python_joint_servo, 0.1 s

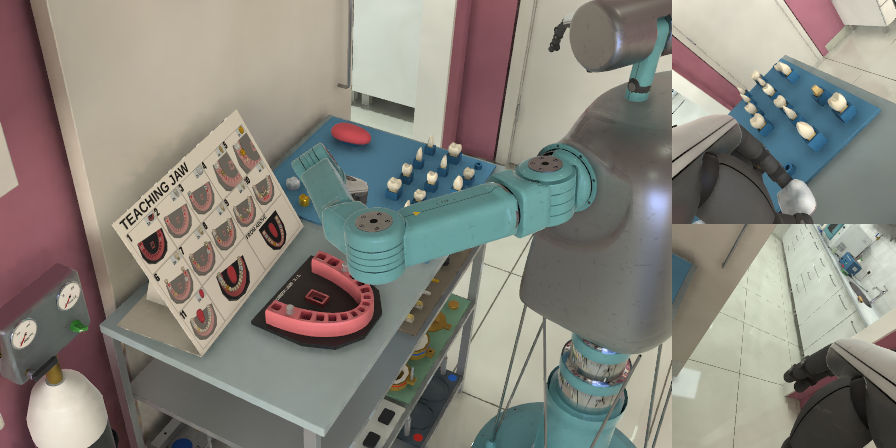R joints 67 74 -28 137 73 -104 61, 400 -330 272, 0 0 -100, 98 -20 0, 96, tips 15 -12 123, 21 106 124, 4 106 125. L joints 88 77 -89 104 117 -59 -57, 434 320 106, 1 -1 -100, -27 96 -1, 15, tips 15 -25 124, 15 -66 125, 7 -44 66. Torso joints 304. Base. Camera -495 1203 1133, 58 -52 -63, -67 -75 1
right.servo_j([1.178, 1.292, -0.490, 2.383, 1.277, -1.807, 1.065])
right.gripper.move(0.096)
right.move_thumb(0.015, -0.012, 0.123)
right.move_index(0.021, 0.106, 0.124)
right.move_middle(0.004, 0.106, 0.125)
left.servo_j([1.530, 1.342, -1.548, 1.819, 2.037, -1.026, -1.002])
left.gripper.move(0.015)
left.move_thumb(0.015, -0.025, 0.124)
left.move_index(0.015, -0.066, 0.125)
left.move_middle(0.007, -0.044, 0.066)
torso.move(0.304)
base.move(0.000, 0.000, 0.000)

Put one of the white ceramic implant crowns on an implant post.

right.servo_j([1.179, 1.290, -0.492, 2.382, 1.275, -1.809, 1.064])
left.servo_j([1.500, 1.413, -1.528, 1.778, 2.125, -1.159, -1.246])
left.gripper.move(0.000)
left.move_thumb(0.015, -0.031, 0.123)
left.move_index(0.016, -0.060, 0.124)
